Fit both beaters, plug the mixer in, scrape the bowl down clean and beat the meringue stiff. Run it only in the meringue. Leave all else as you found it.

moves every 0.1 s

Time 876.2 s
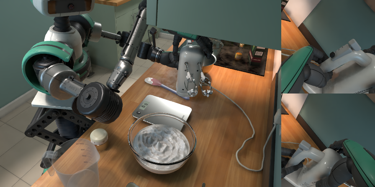C537 R545585412522598498597478491088t515497624i521598625m504602625r487602622l472602604e473592357 L547606425537509408407496462000t514460621i522448622m506453620r490456555l478458551e484625537

Rt500507500i500494500m500495500r500496500l500496502
Rt500506500i500495500m500495500r500495500
Rt500502500i500499500m500495500r500496500l500499500
Rm500495500r500496500l500499501
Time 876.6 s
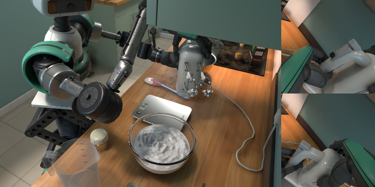C537 R545585412522598498597478491079t515501624i521594625m504596625r487597622l472598606e473592357 L547606425537509408407496462000t514460621i522448622m506453620r490456555l478458551e484625537

Rm500495500r500495500
Rt500503500i500498500m500499500r500495500l501496502
Rt500523500i499488501m500496500r500494500l501493503
Rt502544494i499478500m500490500
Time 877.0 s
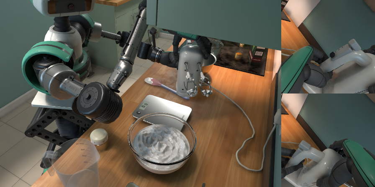C537 R545585412522598498597478491077t515501624i521593625m504594625r487593622l472594607e473592357 L547606425537509408407496462000t514460621i522448622m506453620r490456555l478458551e484625537

Rt504557486i499470498m500485499r501493500
Rm500485499r501492500
Rt504556485i499470497m500484498l500498501
hold
